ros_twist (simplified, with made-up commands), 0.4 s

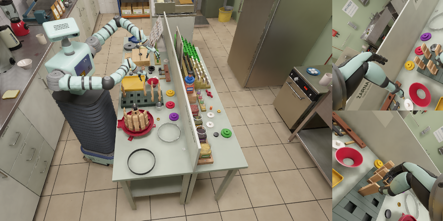R 444 215 203, 0 0 -100, 94 34 0, 22, tips 13 22 105, 18 57 106, 3 56 105. L 493 345 343, 0 0 -100, -100 0 0, 81, tips 13 10 103, 18 -89 104, 3 -90 105. Base. Camera 937 -976 1221, -16 65 -74, 97 24 0

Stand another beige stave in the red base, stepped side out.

right_twist: {linear: {x: -0.001, y: -0.003, z: -0.014}, angular: {x: 0.00, y: 0.00, z: 0.00}}
right_gripper: {position: 0.021}
right_thumb: {thumb_x: 0.000, thumb_y: 0.000, thumb_z: 0.000}
right_index: {index_x: 0.000, index_y: 0.000, index_z: 0.000}
right_middle: {middle_x: 0.000, middle_y: 0.000, middle_z: 0.000}
left_twist: {linear: {x: 0.000, y: 0.000, z: 0.000}, angular: {x: 0.00, y: 0.00, z: 0.00}}
left_gripper: {position: 0.081}
left_thumb: {thumb_x: 0.000, thumb_y: 0.000, thumb_z: 0.000}
left_index: {index_x: 0.000, index_y: 0.000, index_z: 0.000}
left_middle: {middle_x: 0.000, middle_y: 0.000, middle_z: 0.000}
cmd_vel: {linear: {x: 0.000, y: 0.000}, angular: {z: 0.000}}
